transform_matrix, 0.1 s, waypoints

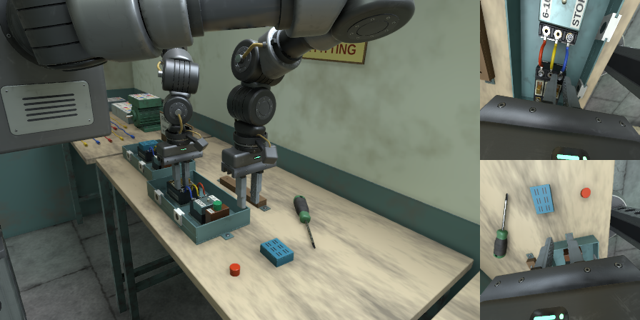R 369 -278 937, 0 0 -100, -100 6 0, 26. L 346 -30 889, 0 0 -100, -100 7 0, 13. Camera -48 -738 1272, 60 71 -36, 77 -64 2
right matrix: -0.061 -0.998 0.002 0.369 -0.998 0.061 0.001 -0.278 -0.001 -0.002 -1.000 0.937; gripper: 0.026
left matrix: -0.072 -0.997 0.004 0.346 -0.997 0.072 0.004 -0.030 -0.005 -0.004 -1.000 0.889; gripper: 0.013

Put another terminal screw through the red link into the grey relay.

right matrix: -0.061 -0.998 0.002 0.378 -0.998 0.061 0.001 -0.268 -0.001 -0.002 -1.000 0.933; gripper: 0.018
left matrix: -0.071 -0.997 0.007 0.346 -0.997 0.071 0.000 -0.022 -0.001 -0.007 -1.000 0.908
